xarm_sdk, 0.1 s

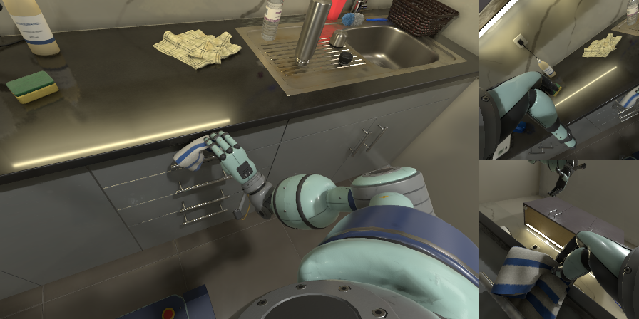R 511 -339 848, 95 29 -9, 1 29 96, 2, tips 18 41 124, 21 59 127, 4 57 125, -13 53 122. L 450 -61 1198, 0 0 -100, -100 0 0, 96, tips 15 12 123, 21 -106 124, 4 -106 125, -13 -107 122. Camera 110 -196 1342, 53 -31 -79, -38 -92 11
right.set_servo_cartesian([511.0, -339.2, 848.4, 95.6, 16.1, 108.6])
right.set_gripper_position(15)
right.move_thumb(18.4, 41.3, 123.9)
right.move_index(20.8, 59.4, 126.5)
right.move_middle(4.2, 56.6, 125.2)
right.move_ring(-13.2, 52.8, 122.0)
left.set_servo_cartesian([449.8, -60.5, 1198.2, 180.0, 0.1, -89.9])
left.set_gripper_position(850)
left.move_thumb(15.1, 12.0, 123.1)
left.move_index(21.1, -105.7, 124.2)
left.move_middle(4.0, -106.2, 125.3)
left.move_ring(-12.5, -106.9, 121.6)

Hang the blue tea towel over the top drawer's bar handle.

right.set_servo_cartesian([511.7, -337.5, 840.8, 95.0, 17.5, 108.5])
right.set_gripper_position(0)
right.move_thumb(16.3, 55.7, 118.0)
right.move_index(19.9, 46.8, 121.4)
right.move_middle(4.6, 52.4, 122.8)
right.move_ring(-13.0, 51.3, 121.4)
left.set_servo_cartesian([449.7, -60.5, 1198.3, 180.0, 0.0, -89.9])
